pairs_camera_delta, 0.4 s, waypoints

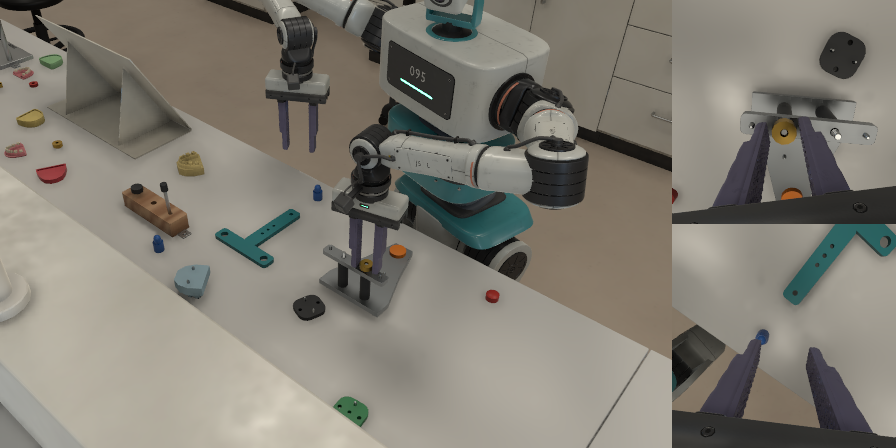R -82 -179 1499, -1 78 62, -98 -12 14, 49. L 58 73 1274, -1 78 63, -90 -28 34, 32. Base. Camera 966, 1 -78 -62

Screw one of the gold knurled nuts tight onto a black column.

R: position x=+0 y=+0 z=+1 | L: position x=+0 y=+0 z=+0 rotation rx=+0.0 ry=-0.3 rz=-0.2 grip=-32 | base forward=+0 left=+0 turn_left=+0.0
